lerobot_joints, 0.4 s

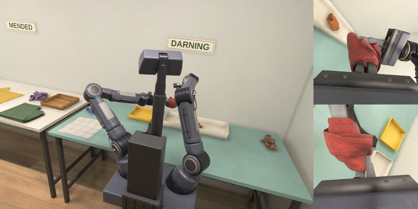R joints -62 45 -71 69 -132 -80 51, 533 12 321, 21 43 -88, 75 50 43, 4. L joints 61 27 91 121 -159 0 -173, 473 29 334, 63 -75 -21, -10 -35 93, 6. Torso joints 458. Base. Camera -789 -181 861, 89 22 -40, 28 -96 8
{"right_j1.pos": -62.3, "right_j2.pos": 45.2, "right_j3.pos": -70.9, "right_j4.pos": 68.8, "right_j5.pos": -131.9, "right_j6.pos": -79.9, "right_j7.pos": 50.8, "right_grip.pos": 4, "left_j1.pos": 60.6, "left_j2.pos": 26.7, "left_j3.pos": 90.9, "left_j4.pos": 121.0, "left_j5.pos": -158.7, "left_j6.pos": 0.2, "left_j7.pos": -173.5, "left_grip.pos": 6, "t1.pos": 457.9, "forward.pos": 0.0, "left.pos": 0.0, "turn_left.pos": 0.0}

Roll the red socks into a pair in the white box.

{"right_j1.pos": -57.9, "right_j2.pos": 49.0, "right_j3.pos": -69.4, "right_j4.pos": 60.5, "right_j5.pos": -134.1, "right_j6.pos": -89.0, "right_j7.pos": 54.1, "right_grip.pos": 5, "left_j1.pos": 60.7, "left_j2.pos": 26.7, "left_j3.pos": 91.0, "left_j4.pos": 121.0, "left_j5.pos": -158.8, "left_j6.pos": 0.1, "left_j7.pos": -173.5, "left_grip.pos": 7, "t1.pos": 457.9, "forward.pos": 0.1, "left.pos": 0.0, "turn_left.pos": 0.0}
